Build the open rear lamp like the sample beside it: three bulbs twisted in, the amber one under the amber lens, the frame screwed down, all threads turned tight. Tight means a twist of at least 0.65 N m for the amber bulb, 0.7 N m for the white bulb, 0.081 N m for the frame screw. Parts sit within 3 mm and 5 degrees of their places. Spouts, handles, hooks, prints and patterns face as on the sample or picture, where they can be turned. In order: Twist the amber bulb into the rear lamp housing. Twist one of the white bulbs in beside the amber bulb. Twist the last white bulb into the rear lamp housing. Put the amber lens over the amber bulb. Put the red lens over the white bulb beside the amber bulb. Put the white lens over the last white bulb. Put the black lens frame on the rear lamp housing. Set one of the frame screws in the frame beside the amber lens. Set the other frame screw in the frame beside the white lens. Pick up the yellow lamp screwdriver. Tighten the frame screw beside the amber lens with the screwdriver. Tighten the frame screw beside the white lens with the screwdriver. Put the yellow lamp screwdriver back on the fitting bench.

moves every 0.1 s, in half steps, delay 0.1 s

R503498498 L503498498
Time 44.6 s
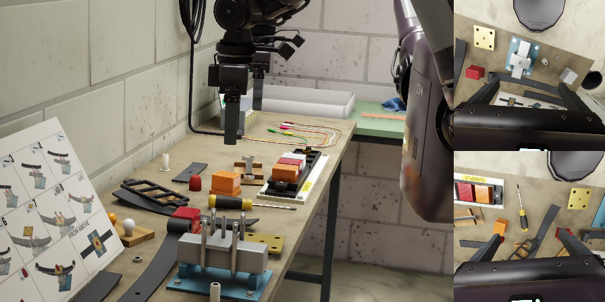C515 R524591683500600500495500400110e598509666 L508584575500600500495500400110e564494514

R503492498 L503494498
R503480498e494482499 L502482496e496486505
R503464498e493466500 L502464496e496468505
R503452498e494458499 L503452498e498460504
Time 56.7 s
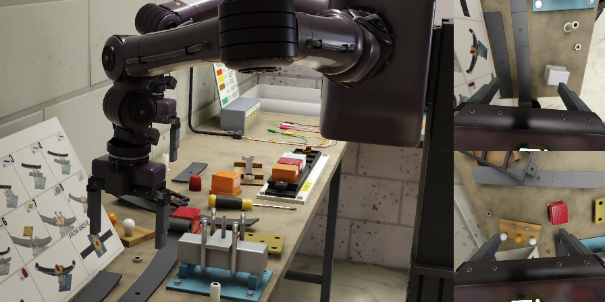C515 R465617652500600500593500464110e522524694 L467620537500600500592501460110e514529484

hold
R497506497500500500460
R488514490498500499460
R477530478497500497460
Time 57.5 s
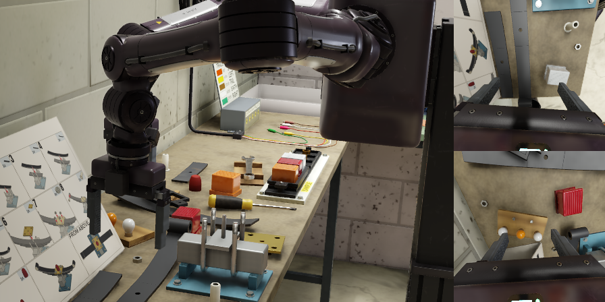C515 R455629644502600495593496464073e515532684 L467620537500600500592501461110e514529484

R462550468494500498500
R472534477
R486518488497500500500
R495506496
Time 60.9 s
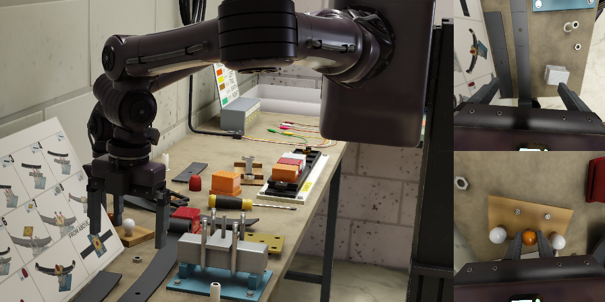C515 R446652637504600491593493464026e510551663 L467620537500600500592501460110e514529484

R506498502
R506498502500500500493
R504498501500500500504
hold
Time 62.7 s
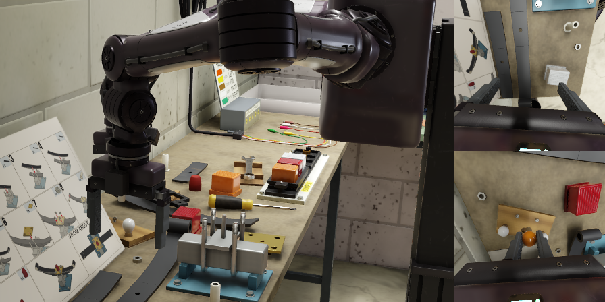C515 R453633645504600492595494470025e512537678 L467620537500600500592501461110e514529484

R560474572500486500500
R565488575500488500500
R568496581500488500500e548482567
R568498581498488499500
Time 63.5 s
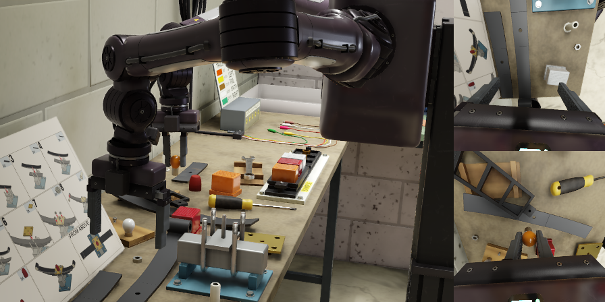C515 R480628679506600493599494489025e536528712 L467620537500600500592501461110e514529484

R566500580500488500500e569490542
R568500581500488500500
R566498580500488500500e568512534
R566498580501488498500e574518533
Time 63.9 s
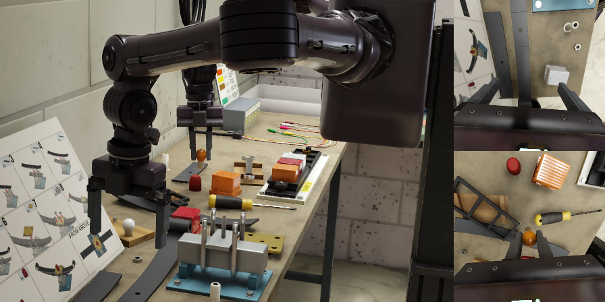C515 R495629697506600493600494499025e552526722 L467620537500600500592501460110e514529484

R566500580501488498500
R566500580500488500500
R566498580500488500500
R566498580501486498500
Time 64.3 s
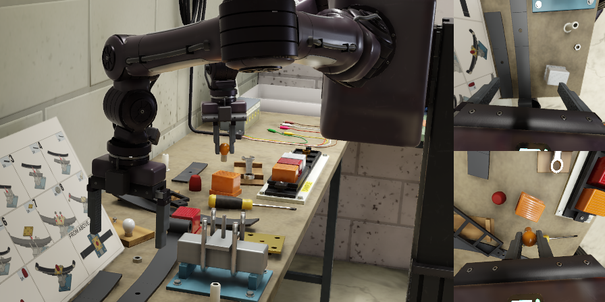C515 R509629715507600494599494508025e570530728 L467620537500600500592501460110e514529484

R566498580501486498500
R565500578500488500500
R565500578500488500500
R566498580503488500500
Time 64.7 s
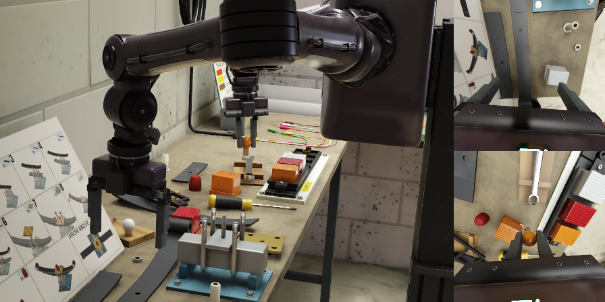C515 R524629732507600494598494518025e586535730 L468620537500600500592501460110e514529484

R565498578503486500500
R563498577500486500500
R558498570500488500500
R551500561501490498500
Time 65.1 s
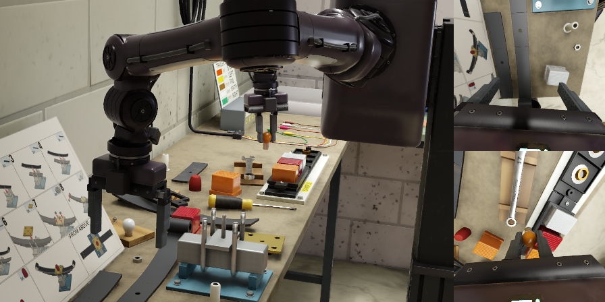C515 R538629750508600495596494527025e597540729 L468620537500600500592501460110e514529484

R552500559501490498500
R558498567500490500500
R563500574500488500500e508500499
R562510573500488500500e496494502
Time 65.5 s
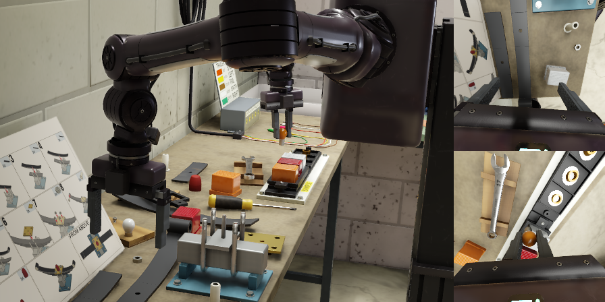C515 R550629765509600495594494535025e601542728 L467620537500600500592501460110e514529484

R557522566503488500500
R547532556503488500500
R535532542500490500500
R522524527500494500500e481502504
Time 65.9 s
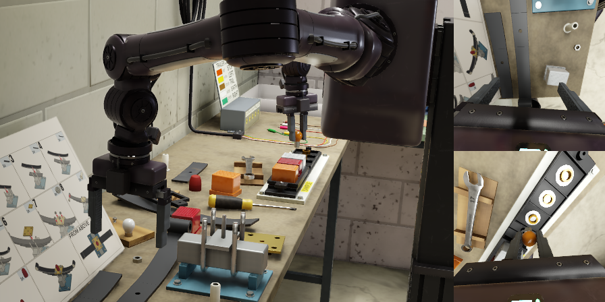C515 R561635779509600496590494543025e600541728 L468620537499600500592501460110e514528484

R512514513503496500500e490506502
Re496502502
hold
hold
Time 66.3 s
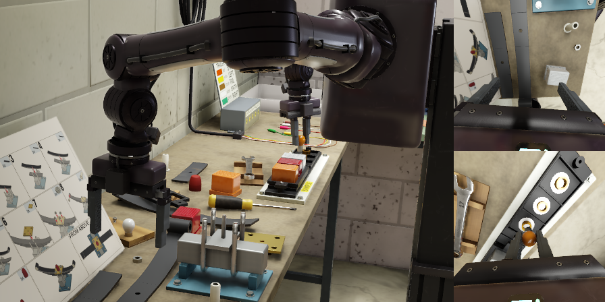C515 R564638782509600497589493545025e597542729 L467620537499600500592501461110e514529484

hold
hold
hold
R500498494
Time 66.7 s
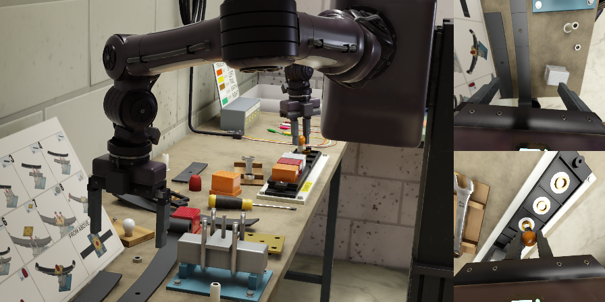C515 R564638782509600497589493545025e597541729 L468620537500600500592501460110e514529484

R498498493
hold
hold
hold
R504504495500500500490
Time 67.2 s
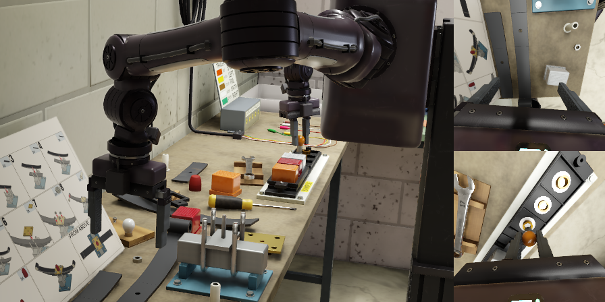C515 R563638782509600497589493545025e597542729 L468620537500600500592501460110e514529484

R504510493
R505518491
R505522491
R504518493
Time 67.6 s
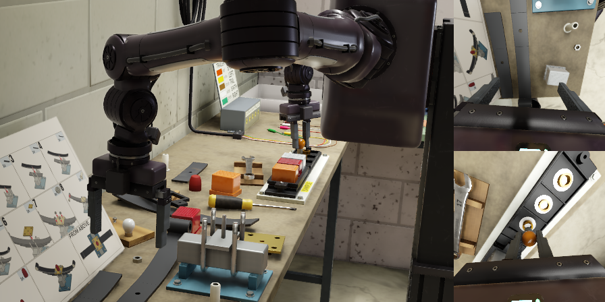C515 R564641781510599497589493545025e597542729 L468620537500600500592501461110e514529484

R501512496
R501508498
R501506498
hold
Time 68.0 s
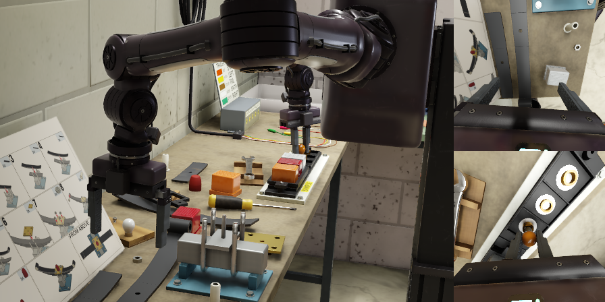C515 R564644780509600497589493545025e597542729 L468620537500600500592501460110e514529484

hold
hold
R501504496
R501510496
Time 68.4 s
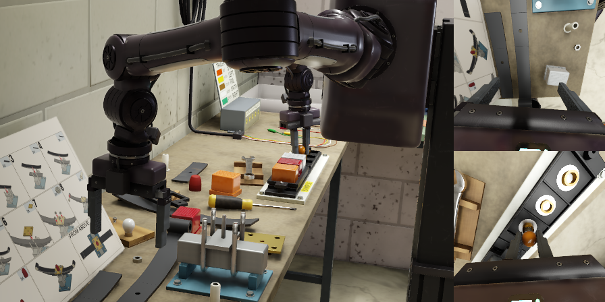C515 R564645781509600497589493545025e596542729 L468620537500600500592501461110e514529484

R501508496
R501504496499502502500
R502502494499516502500
R502502494499530502500
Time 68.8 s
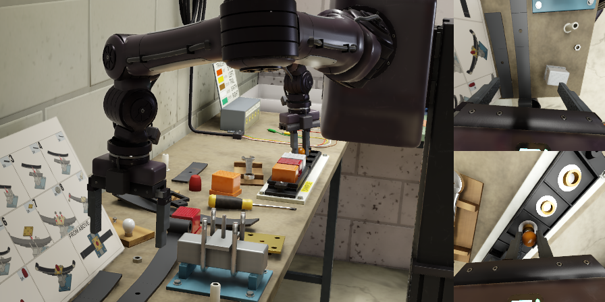C515 R564647781509600497589493545025e595542729 L467620537500600500592501460110e514529484

R502502494499536502500
R501502493500536500500
R501502493499536502500
R501502493499538502500
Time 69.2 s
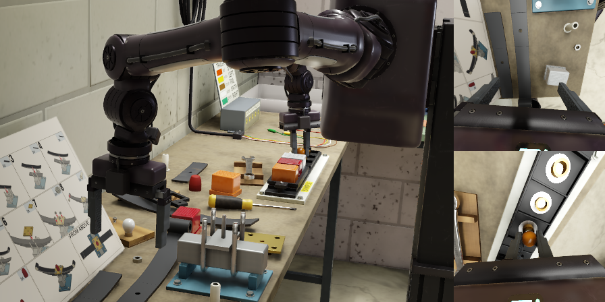C515 R564647781509599495597493522025e594542729 L468620537500600500592501461110e514529484

R501502493500538500500
R501502493499536502500
R501502493499536502500
R500502494500538500500
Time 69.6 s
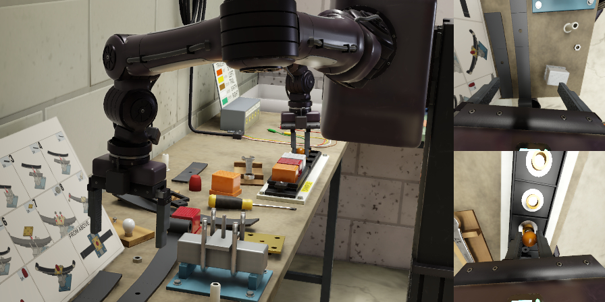C515 R564647781507600493600493497025e594542729 L468620537500600500592501460110e514529484

R500502494499538502500
R500502494499536502500
R500502494500536500500
R500502494499538502500
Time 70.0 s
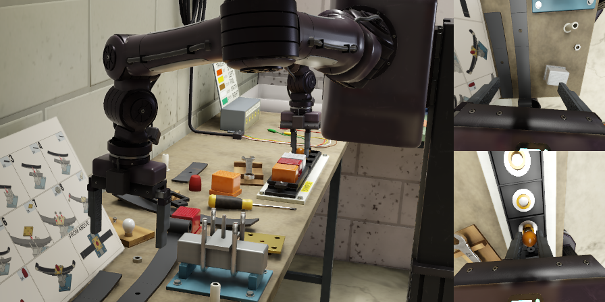C515 R563647781504600491594493467025e593542729 L468620537500600500592501460110e514529484

R500502494499538502500
R500502494500536500500
R500502494500536500500
R500502494499536502500
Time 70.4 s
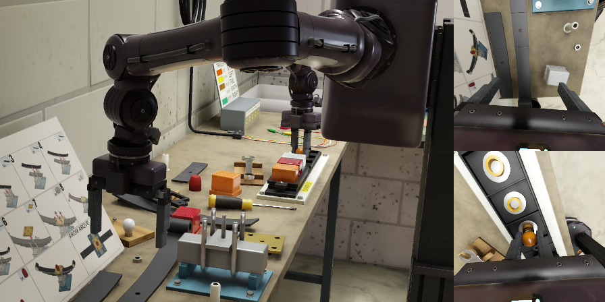C515 R563647780502600490581493442025e594543729 L468620537499600500592501460110e514529484

R500502494500538500500
R500502494500538500500
R500500494499538502500
R500500494500538500500
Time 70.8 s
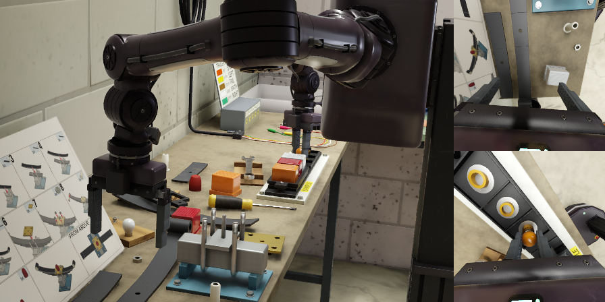C515 R563647781499600490563493422025e596543729 L468620537500600500592501460110e514529484

R500500494500540500500
R500500494499538502500
R500500494500526500500
hold
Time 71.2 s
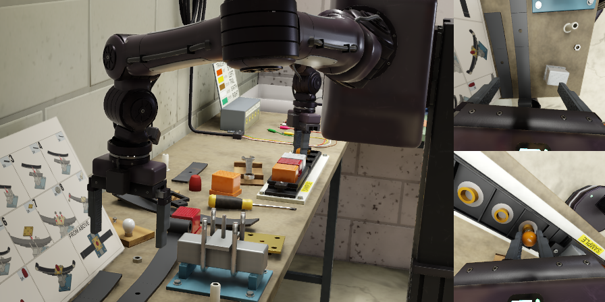C515 R563647780496599491541493409025e598543729 L468620537500600500592501460110e514529484

hold
R501500496500516500500
R501500496500524500500
hold
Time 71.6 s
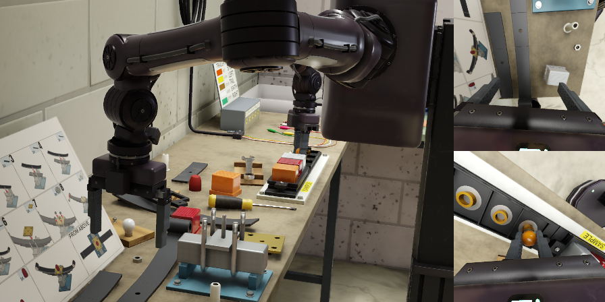C515 R563647780496600491535493407024e598543729 L468620537500600500592501461110e514529484

hold
R503500497499506502500
hold
R503500497500506500500
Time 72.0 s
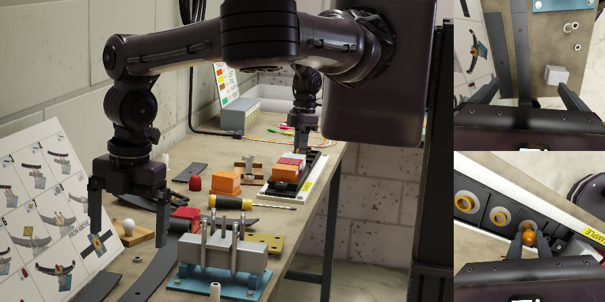C515 R563647780495599491530493405024e599543729 L468620537500600500592501461110e514529484

hold
hold
R503500497500514500500
R503500497500522500500
R505500497500518500500
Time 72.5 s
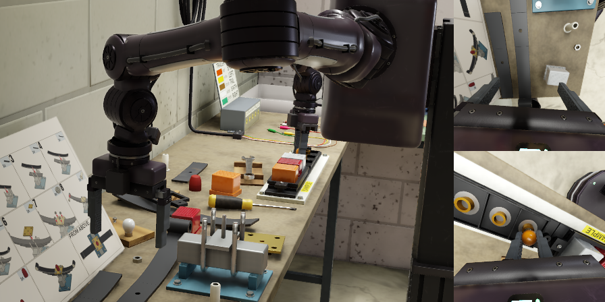C515 R563647780495599491526493404024e599543729 L468620537500600500592501461110e514529484

R505500497
hold
hold
R505500497501504498517
R505498497501500498500
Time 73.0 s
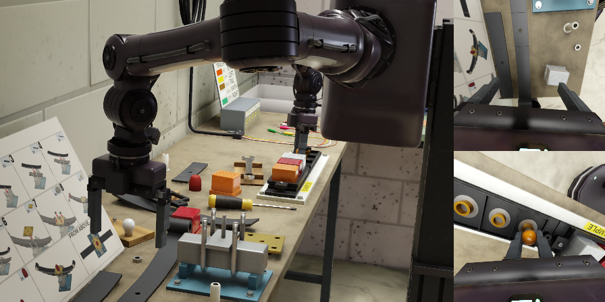C515 R562647780494599491522493403025e599543728 L468620537500600500592501461110e514529484

hold
hold
hold
hold
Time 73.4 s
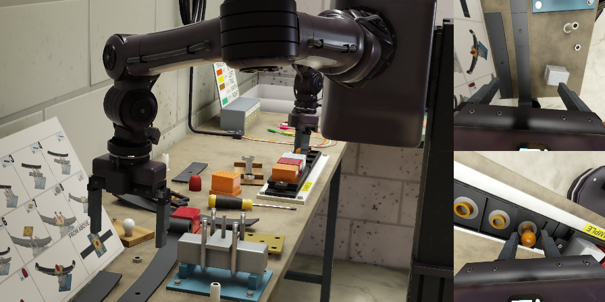C515 R563647780495600492523493403042e600543728 L468620537499600500592501460110e514529484

hold
hold
hold
hold
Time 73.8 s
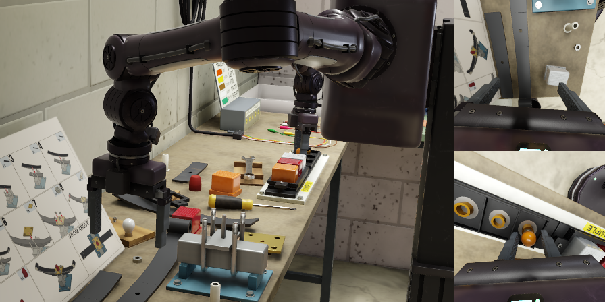C515 R563647780495600492522493403042e600543728 L467620537500600500592501460110e514529484

R501490498
R501480496
R498466493
R495454488500498500503
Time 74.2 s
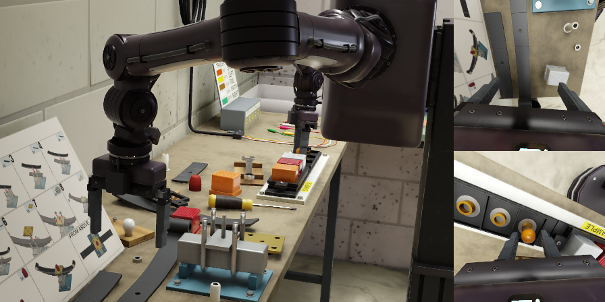C515 R563644780495600492522493403042e601542728 L468620537500600500592501460110e514529484

R483450470500496500500
R472452453500494500500
R457462433500492500500
R446476418499492502500
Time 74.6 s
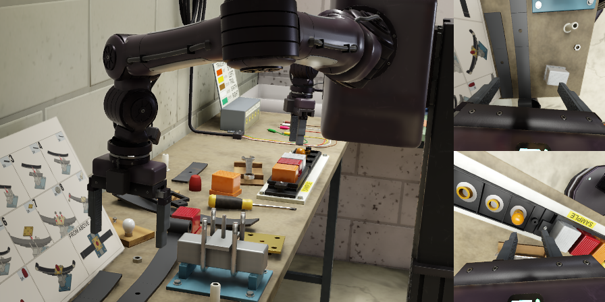C515 R558634773495600492526494404045e607542726 L468620537499600500592501461110e514529484

R442488414499490502500
R441494411500490500500
R440498410500490500500
R440498410499490502500
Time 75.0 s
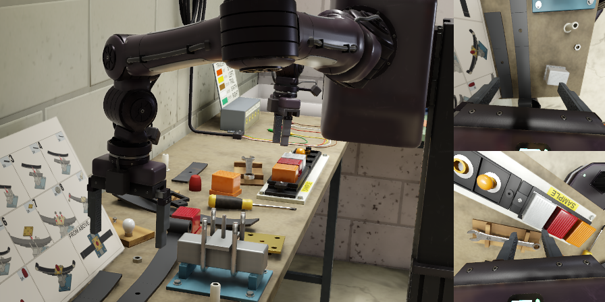C515 R544632754495600492533494406045e609542726 L468620537500600500592501461110e514529484

R440498410500490503500
R440498410500490503500
R441498408499490502500
R440498410500488500500
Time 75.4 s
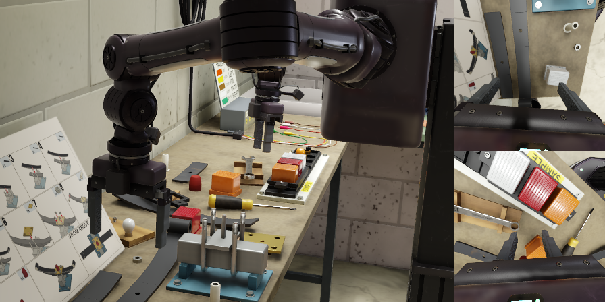C515 R531632734495599491540494409045e605541727 L468620537500600500592501460110e514529484

R441498411500488500500
R441498411499490502500e431492510 Le497500503
R441498411499490502500
R440496413502490501500
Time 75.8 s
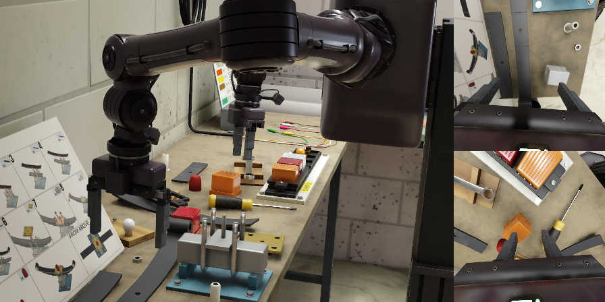C515 R519632717495599491547494412045e592541730 L467620537500600500592501460110e514529484

R441500411500490500500
R441500411499490502500
R441498411499490502500
R441498411499490502500e404492477
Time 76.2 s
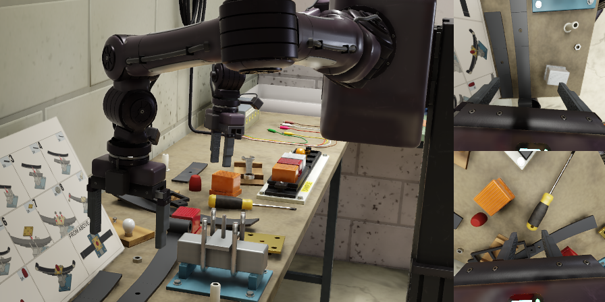C515 R503632695495599491554495416045e573540729 L467620537500600500592501460110e514529484

R441498411500490503500
R441498411500490503500
R441498411500490500500
R440498413500488500500
